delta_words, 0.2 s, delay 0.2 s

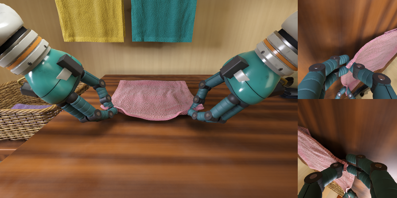R 106 145 267, -46 77 44, 1 50 -86, 0, tips 0 -6 144, 12 6 147, -12 6 146. L -89 141 264, 48 76 44, 1 -50 87, 0, tips 0 7 145, 12 -5 147, -12 -5 146. Base. Head 0 24. Camera 954, 0 41 91, 100 0 0

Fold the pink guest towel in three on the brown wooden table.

R right 0 open 89t500452501i500550499m500546500 L up 1 open 86t500546501i500451499m500454500 B500500500
